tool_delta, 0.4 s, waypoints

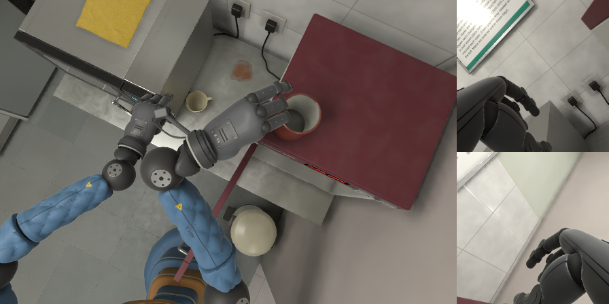R 82 457 136, 74 52 42, 49 -85 18, 20, tips 21 19 124, 26 75 125, 6 35 96, -12 37 101. L -171 719 200, 16 81 57, -28 59 -76, 20, tips 21 -18 124, 26 -75 125, 6 -35 96, -12 -36 101. Camera 1896, 0 99 11, 100 0 0

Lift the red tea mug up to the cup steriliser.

R498500501500500500501t500500500i500500499m500500500r500500500 L502499501500500500501t500501500i500500499m500499500r500500500
